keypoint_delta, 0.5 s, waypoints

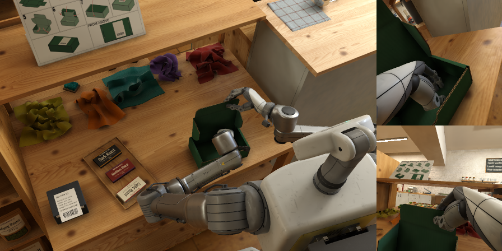R 217 1197 983, -76 63 18, -30 -58 76, 0, tips 17 44 133, 24 60 136, 6 56 134, -12 54 131. L 236 1414 911, 9 100 -3, -9 -2 -100, 19, tips 16 -33 134, 25 -68 136, 6 -68 134, -11 -69 131. Base. Camera 1433, 4 81 59, 100 -5 0

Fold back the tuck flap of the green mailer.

R501538494482461541485452533t500517493i498485494m499496499r500500500 L499508501500499488502501505t500500500i500500500m501483507r500500500 B500500500
